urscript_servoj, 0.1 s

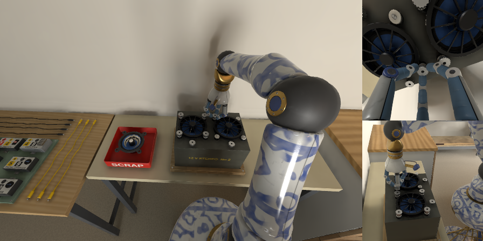R joints 16 24 25 89 -11 70 -24, 536 25 212, 0 0 -100, 82 58 0, 19, tips 0 -18 146, 16 8 146, -15 9 146. Torso joints 487. Base. Camera 20 155 711, 69 4 -73, 5 -100 0
servoj([0.2740, 0.4170, 0.4395, 1.5473, -0.1840, 1.2158, -0.4195])
rq_move(220)
set_thumb([0.000, -0.018, 0.146])
set_index([0.016, 0.008, 0.146])
set_middle([-0.015, 0.009, 0.146])
set_torso([0.487])
set_base([0.000, 0.000, 0.0000])

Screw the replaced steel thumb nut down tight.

servoj([0.1979, 0.4054, 0.3359, 1.5471, -0.1399, 1.2102, 0.0521])
rq_move(247)
set_thumb([0.000, -0.007, 0.141])
set_index([0.001, 0.003, 0.139])
set_middle([-0.003, -0.001, 0.139])
set_base([0.000, 0.000, 0.0004])
